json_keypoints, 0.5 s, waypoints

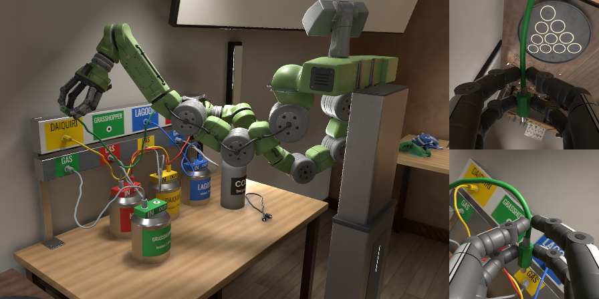R 531 217 475, 90 44 2, 33 -69 64, 0, tips 19 -1 144, 18 15 150, -18 15 147, -18 -13 146. L 551 598 521, 13 59 -80, -94 -19 -29, 2, tips 18 8 147, 18 -11 147, -18 -14 145, -18 14 145. Base. Camera -482 1263 767, 57 -77 -28, -80 -60 4
{"right": {"points": [423.3, 164.4, 473.0, 527.8, 224.0, 468.5, 534.3, 210.2, 481.4], "thumb": [18.8, -0.8, 144.1], "index": [18.4, 15.1, 150.4], "middle": [-18.4, 15.1, 146.8], "ring": [-18.4, -12.7, 145.8]}, "left": {"points": [535.8, 527.4, 616.7, 540.9, 595.7, 517.6, 562.0, 599.9, 524.1], "thumb": [18.3, 7.8, 147.5], "index": [18.4, -10.6, 147.3], "middle": [-18.4, -14.2, 145.3], "ring": [-18.4, 13.8, 145.2]}, "base": [0.0, 0.0, 0.000]}

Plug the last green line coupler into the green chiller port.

{"right": {"points": [424.7, 165.5, 472.3, 529.2, 225.1, 467.7, 535.7, 211.2, 480.6], "thumb": [18.5, 13.0, 137.5], "index": [18.4, -16.5, 133.2], "middle": [-18.4, -8.9, 135.7], "ring": [-18.4, 9.0, 135.6]}, "left": {"points": [537.3, 529.1, 615.4, 543.5, 597.5, 516.5, 562.3, 601.2, 522.3], "thumb": [18.4, -11.6, 137.7], "index": [18.4, 16.1, 133.6], "middle": [-18.4, 5.2, 136.2], "ring": [-18.4, -6.4, 136.6]}, "base": [17.5, 6.5, 0.000]}
